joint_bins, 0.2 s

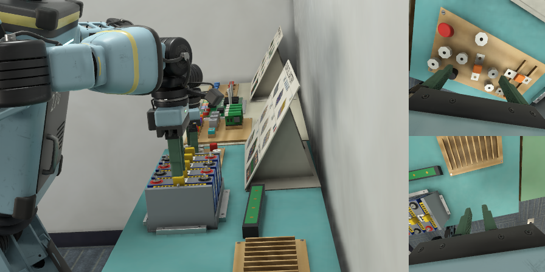R joints 124 70 -110 124 93 -85 -121, 376 -330 208, 0 -2 -100, -10 -99 2, 24. L joints 96 68 -106 114 -103 70 -124, 386 351 51, -1 0 -100, 11 -99 0, 106. Torso joints 484. Base. Camera 440 -1474 572, -1 97 -26, 100 -1 -9

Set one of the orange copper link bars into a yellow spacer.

128 128 128 128 128 128 128 56 127 128 128 127 128 127 128 153 128 128 128 128
